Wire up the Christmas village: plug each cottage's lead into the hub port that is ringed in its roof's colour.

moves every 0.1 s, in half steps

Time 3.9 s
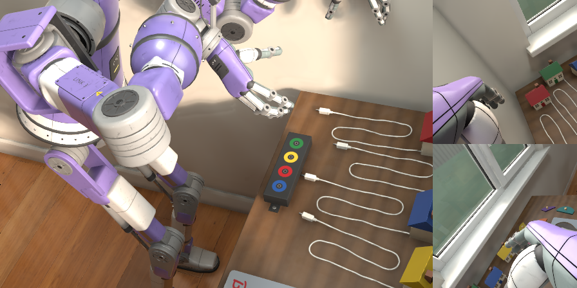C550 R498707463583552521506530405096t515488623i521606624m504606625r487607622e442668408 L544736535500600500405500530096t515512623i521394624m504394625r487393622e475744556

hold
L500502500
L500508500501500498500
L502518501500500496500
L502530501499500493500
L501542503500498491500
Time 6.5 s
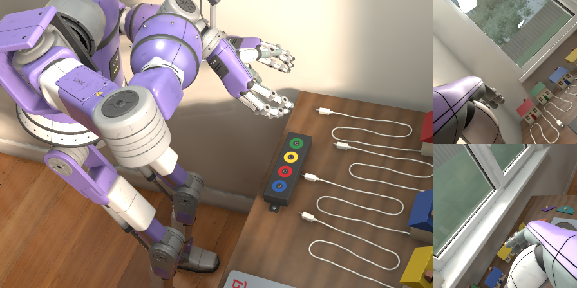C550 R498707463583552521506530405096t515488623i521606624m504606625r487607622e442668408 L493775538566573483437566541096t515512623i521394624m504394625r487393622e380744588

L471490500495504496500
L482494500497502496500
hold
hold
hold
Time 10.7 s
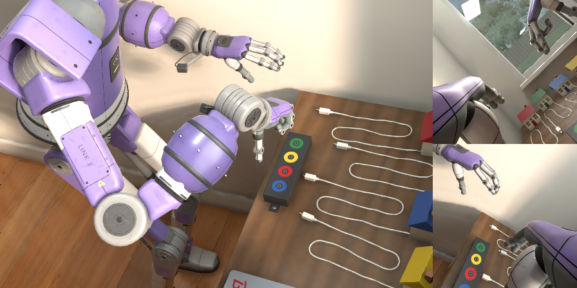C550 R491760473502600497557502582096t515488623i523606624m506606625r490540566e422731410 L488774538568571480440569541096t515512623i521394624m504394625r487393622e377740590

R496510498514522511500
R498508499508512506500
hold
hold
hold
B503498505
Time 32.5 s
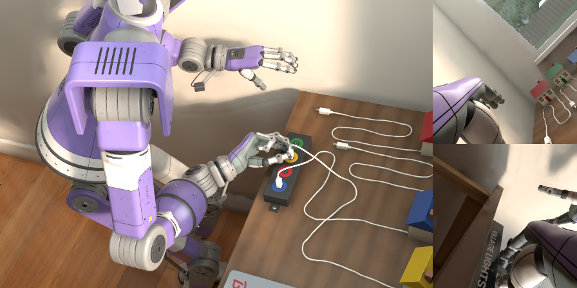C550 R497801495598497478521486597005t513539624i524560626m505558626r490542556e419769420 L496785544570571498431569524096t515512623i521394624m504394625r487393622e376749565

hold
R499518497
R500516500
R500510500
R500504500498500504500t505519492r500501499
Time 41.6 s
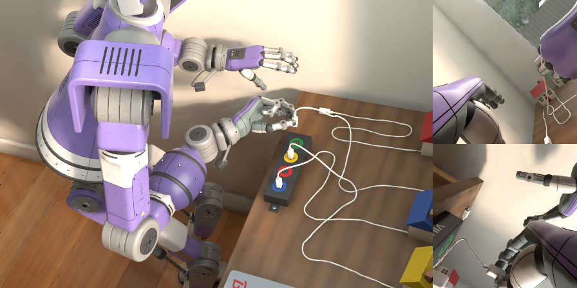C550 R502783506598503478522491597005t515536624i524557626m505556625r490542556e414771428 L497785543570571498431569524096t515512623i521394624m504394625r487393622e376749565

hold
R499518502501500498500
R498536504500500496500
R499546502500500496500
R499548502502500496500
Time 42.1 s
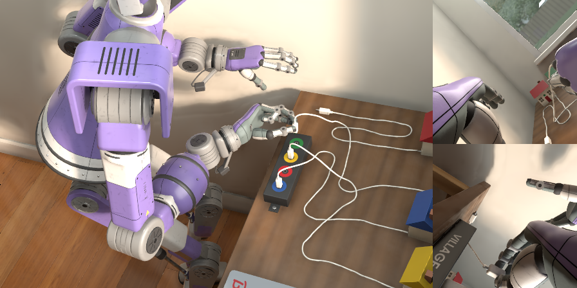C550 R502790506598501478522490597005t515536624i524557626m505556625r490542556e416772428 L497785543570571498431569524096t515512623i521394624m504394625r487393622e376749565

R499544502
R500536500
R500528500500500500500
R500522500
R500516500
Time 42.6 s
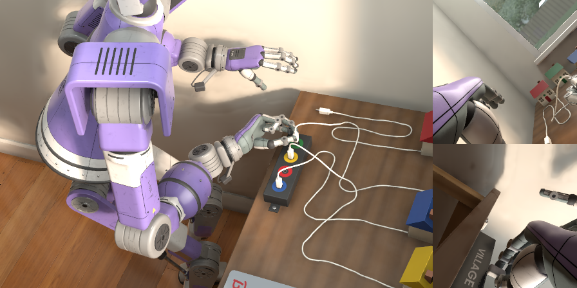C550 R502798506598500478522489597005t514536624i524557626m505556625r490542556e420772429 L497785543570571498431569524096t515512623i521394624m504394625r487393622e376749565

R499514497
R498518495
R497520492
R498522490
R498524490
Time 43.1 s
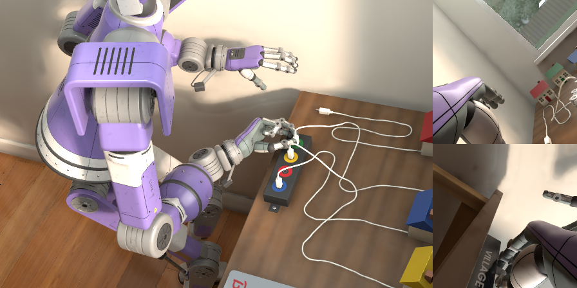C550 R502801506598499478521488597005t514537624i524558626m505556625r490542556e421772429 L496785543570571498431569524096t515512623i521394624m504394625r487393622e376749565

R498518490
hold
hold
hold
R499516497
R500516500
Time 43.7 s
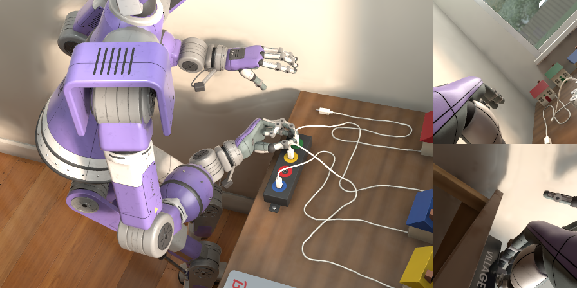C550 R502801506598499478521488597005t513537624i524558626m505557626r490542556e421773430 L496785543570571498431569524096t515512623i521394624m504394625r487393622e376749565

R499512502
R500506500r500501500
R499502502t503512495i499493496m501494496r500500502
R499502502t502498499i500504499m501505499r500499505
Rt501488501i501512500m501513500r500496507
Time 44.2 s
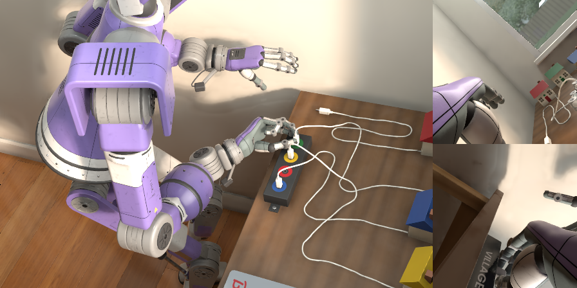C550 R502801506598500478522489597010t514534623i524560625m505559625r490541559e421773430 L497785543570571498431569524096t515512623i521394624m504394625r487393622e376749565

R495502502t501487501i501512500m501514501r500498507
R485492504500500504500t501489501i500509500m501511501r500500506
R475484506502500510500t500496500i499503500m501504500r500501503
R475472506504502515500m500500499
R483460507505502522500m500499500
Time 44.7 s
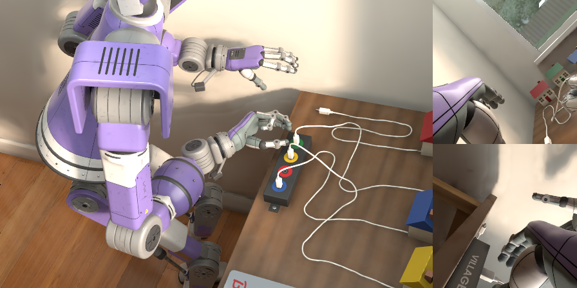C550 R497797507597509478523489597033t515523624i524571626m506571625r490540566e415772430 L497785543570571498431569524096t515512623i521394624m504394625r487393622e376749565

R500448504507500528500
R516440503509500533500
R524442505509502533500
R526448510509502533500
R524460518510500536500
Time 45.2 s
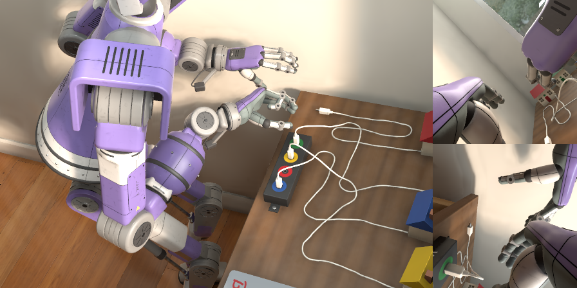C550 R502783509589540478528489595033t515523624i524571626m506571626r490540566e410772434 L497785543570571498431569524096t515512623i521394624m504394625r487393622e376749565

R522476528510500536500
R522488537508500535500
R523494544508500535500
R523500544510500536500
R523502544510500534500
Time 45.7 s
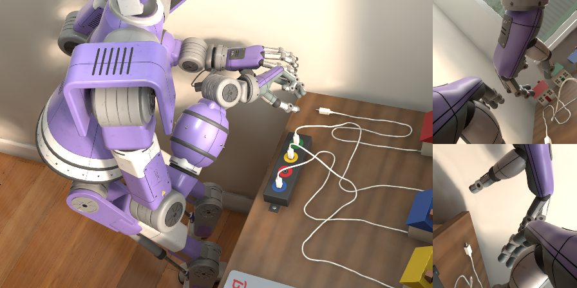C550 R507782520571568483531491595033t515523624i524571626m506571626r490540566e426776447 L497785543570571498431569524096t515512623i521394624m504394625r487393622e376749565

R524502543510500534500
R524502543510500536500e556494554
R522508542510500536500e564490542
R521516539508502535500e567488528 Li503499500
R518528535508502535500i500505500e564488520 Li508498500
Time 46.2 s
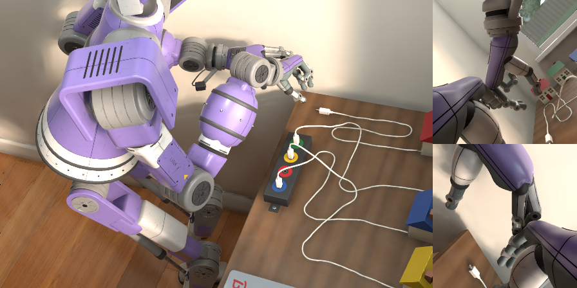C550 R512785530546588490533494594029t515523624i523563625m506570626r490540566e442774458 L497785545570572498430568523096t515512623i512400625m502394625r487393622e376749565

R512538535510502536500i501508501e557486512 Li510494499
R510546529508504535500i501511501e555484502 Li513491498
R507552528505504536500i502512501e556482498 Li515486497
R511560519502502537500i502508500e555480497 Li510485495m503498500
R523560513501502534500i501505500e558476499 Li505488495m505494499
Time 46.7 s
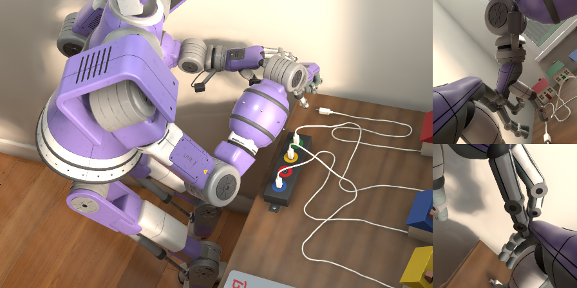C550 R515798536514599499535496594035t515523624i525575625m506570626r490540566e456770456 L496785544570572498430568522096t515512623i525399626m501397626r487394622e376749564

R545550499501502529500i500501500e564470500 Li504487495m504493499
R566536487501502525500i499496500e571464496 Li501488495m503497499
R562518486503502517500i499495500e563464493 Li495500500m501500500
R544510488502502510500e542474496 Li494505502
R521504493i500498500 Li495505502
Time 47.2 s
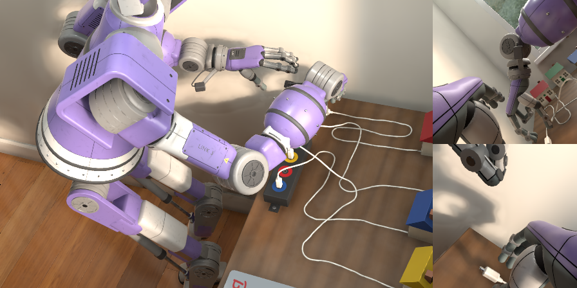C550 R527805534497600501536500593033t515523624i524571625m506570626r490540566e472762456 L497785543570571498431569524096t515512623i522392624m504393625r487393622e376749565

R506502496502500501500 Li498503501
hold
hold
R498512504498500499500t500503500i500497500m500497500
R496522505t500504499i500498499m500498499
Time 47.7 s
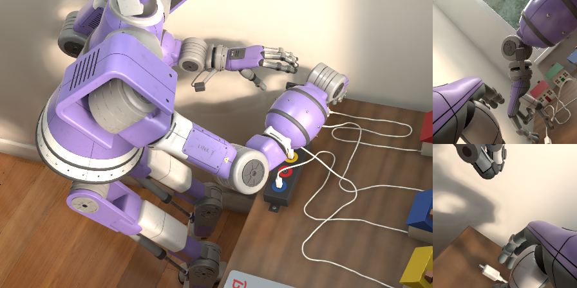C550 R527807534497600501536500593030t515524624i524569625m506569626r490540566e472761456 L497785543570571498431569524096t515512623i521394624m504393625r487393622e376749565

R496526505t501511498i499495499m500494498r500500498
R499524502t500504500i500496500m500495500r500500501e504498497
R500514500t500502501r500500501
Rt500500501i500497501m500497501r500500501
Rt500503500i500496500m500496500
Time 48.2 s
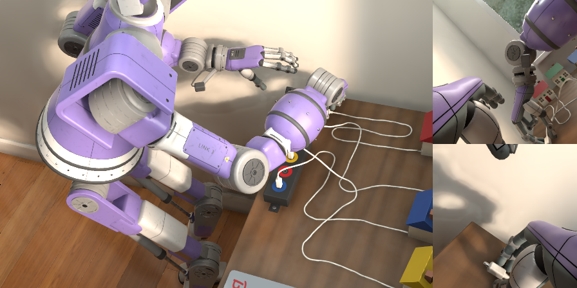C550 R527810534497600501536500593018t515530624i524564626m506563625r490540566e472761456 L497785543570571498431569524096t515512623i521394624m504393625r487393622e376749565

Rt500504500i500495500m500495500
Rt500504500i500495500m500495500
Rt500504500i500495500m500495500
Rt500505500i500495500m500495500
Rt500501500i500499500m500499500
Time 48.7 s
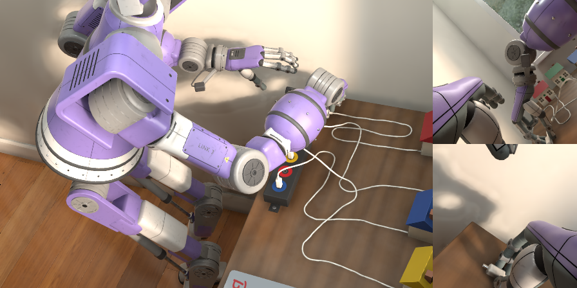C550 R527810534497600501536500593009t515533625i524558626m507557626r490540566e472761456 L497785543570571498431569524096t515512623i521394624m504393625r487393622e376749565

Rt500510497i499496498m500497498r500500499
Rt501518493i498492496m499494496r500500497
R500500500t502522491i498489496m499491495
R499484502498500495500t502521492m499490496r500500497
R496466498495498487500r500500497
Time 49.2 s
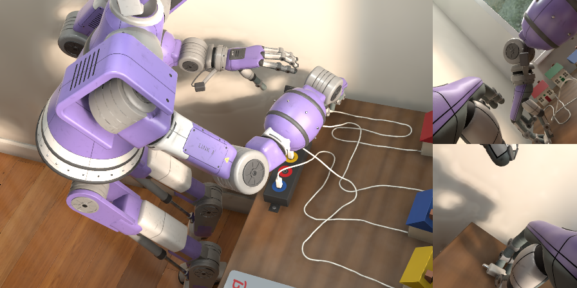C550 R527808534500600500536500593006t515536624i524558626m506556625r490540563e472762455 L497785543570571498431569524096t515512623i521394624m504393625r487393622e376749565

R489454490495498478500
R481448480493498472500i498488496r500500497
R473450469491498469500
R467456462490498466500t502521492r500501497
R464460459490500466500
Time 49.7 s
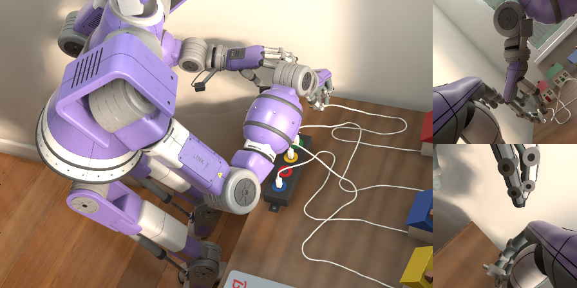C550 R521795526528596492534498594006t515536624i525557626m506556625r490541558e467765445 L497785543570571498431569524096t515512623i521394624m504393625r487393622e376749565

R464460459490498464500
R466460459491498467500t503521492m499490495r500501498
R464462459490498466500
R464464459490498466500
R467468458490498466500
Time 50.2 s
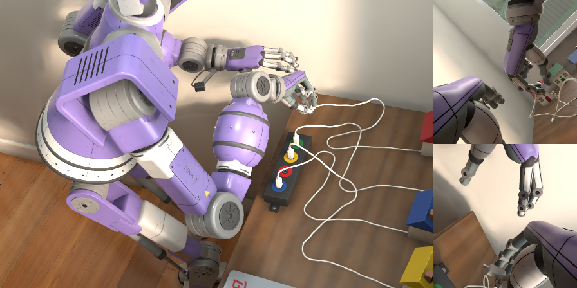C550 R513784515557581486531495595005t514536624i525557626m505556625r490542556e458768433 L497785543570571498431569524096t515512623i521394624m504393625r487393622e376749565

R467476458490500466500
R468484460490500466500
R470490461490498466500
R472496462489498464500
R472502462490498464500
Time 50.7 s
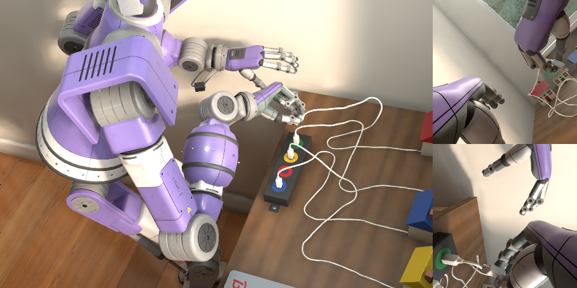C550 R505780504580557480528494596005t514536624i525557626m505556625r490542556e445768421 L497785543570571498431569524096t515512623i521394624m504393625r487393622e376749565

R470504461490498464500
R472506462490500464500e450484456
R472506462490500464500e453482460
R473506463490498466500
R473508460488498465500
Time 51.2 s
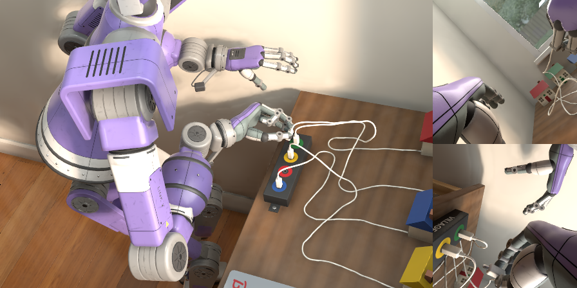C550 R498780493594527478525494597005t514536624i525557626m505556625r490542556e431763409 L497785543570571498431569524096t515512623i521394624m504393625r487393622e376749565

R474510461490498466500
R476512466491498469500
R483512476494500475500
R490510484497500483500
R495506491497500492500
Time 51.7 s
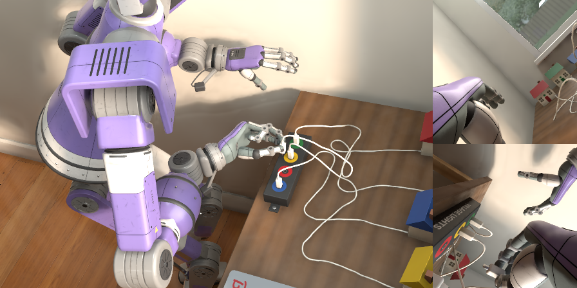C550 R493782486597504478522494597005t514536624i525557626m505556625r490542556e425759403 L497785543570571498431569524096t515512623i521394624m504393625r487393622e376749565

R497502496
hold
hold
hold
hold
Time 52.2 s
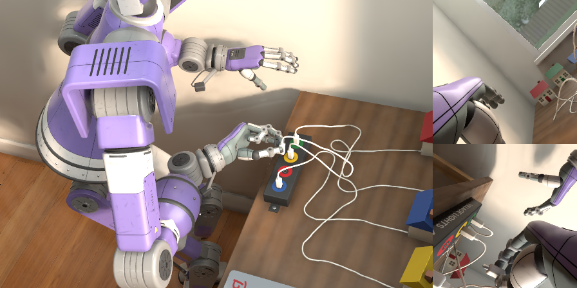C550 R493782486597504478522495597005t514536624i525557626m505556625r490542556e425759403 L497785543570571498431569524096t515512623i521394624m504393625r487393622e376749565

hold
R502518501502500496500
R502538501505500494500
R501548498508500493500
R501548498507500495500
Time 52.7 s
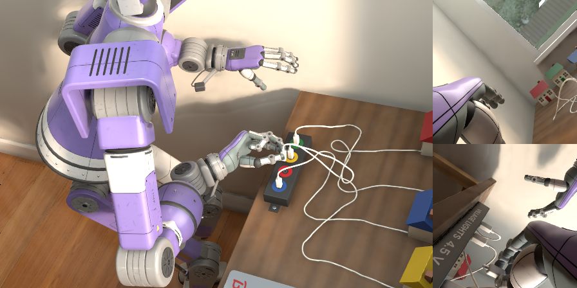C550 R493790486598500478522490597005t514536624i525557626m505556625r490542556e425761405 L497785543570571498431569524096t515512623i521394624m504393625r487393622e376749565

R500544500
R500536500501500498500
R500526500
R501520498
R501518498
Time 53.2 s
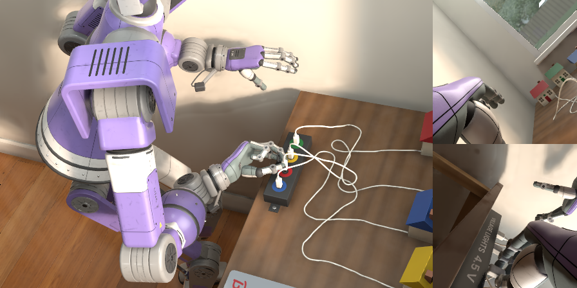C550 R493798486598499478522488597005t514536624i525557626m505556625r490542556e426763408 L497785543570571498431569524096t515512623i521394624m504393625r487393622e376749565

R501516498
R498516495
R497518492
R498520490
R498522490
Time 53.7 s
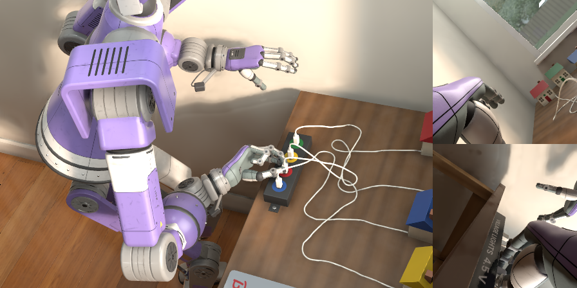C550 R493801485598498478521488597005t513537624i525558626m505557625r490542556e427764409 L497785543570571498431569524096t515512623i521394624m504393625r487393622e376749565

R499516493
R499516493
hold
hold
R500514496
R500514500
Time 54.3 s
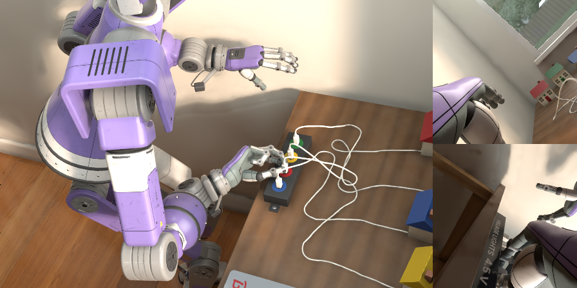C550 R493801485598498478521487597005t512538624i525558626m505558626r490542556e427764409 L496785543570571498431569524096t515512623i521394624m504393625r487393622e376749565

R502508501
R502502501r500501500
R502500501t504512496i498493497m501494497r500500502
R501500503t502498499i499504499m501505499r500499505
Rt502488500i500512499m501513500r500500507
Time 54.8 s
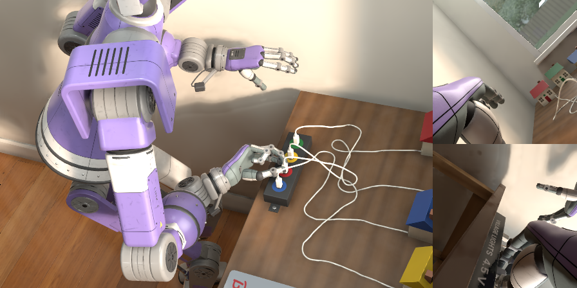C550 R493801485598499478522488597007t514535624i524559626m505557625r490542558e426764409 L497785543570571498431569524096t515512623i521394624m504393625r487393622e376749565

R499500502t502487501i500512500m501514501r500499506
R488494503t501488501i500509500m501510501r500499505e501498498
R473486505t500498500i499501500m500501500
R469476505t500496500i499504500m500503500r500499502
R468466502t500491500i500509500m500509500
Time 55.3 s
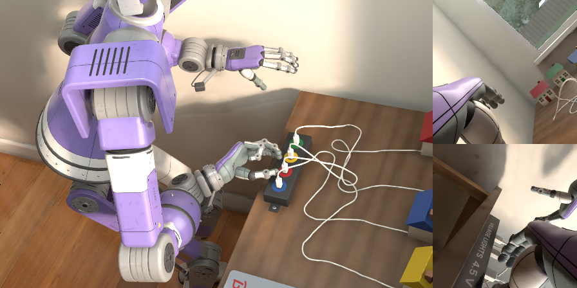C550 R489798486598499478522489597032t515523624i524570625m506571625r490540566e425763408 L497785543570571498431569524096t515512623i521394624m504393625r487393622e376749565

R471448495t500486500i500514500m500514500
R475432488
R480426486
R483428485
R486446489
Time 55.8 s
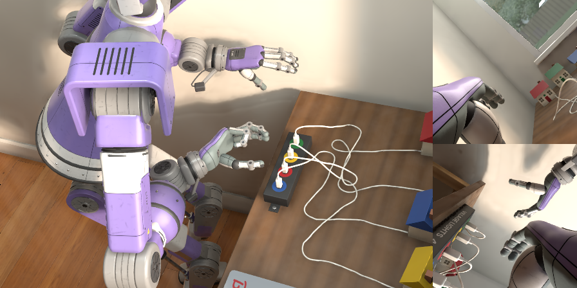C550 R482780484598500478522489597059t515510624i524584625m506584625r490540566e420757400 L497785543570571498431569524096t515512623i521394624m504393625r487393622e376749565

R490464493
R497484496
R500496500
R500500500
hold
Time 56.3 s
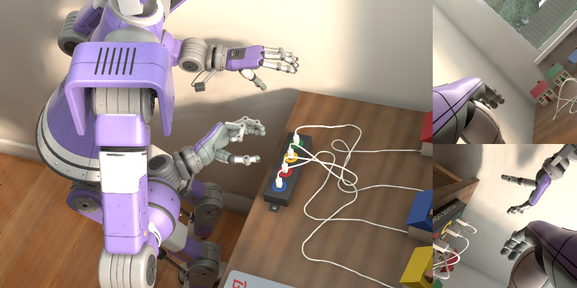C550 R481775483598499478522489597060t515509624i524584625m506584625r490540566e419755399 L497785543570571498431569524096t515512623i521394624m504393625r487393622e376749565

hold
hold
hold
hold
hold
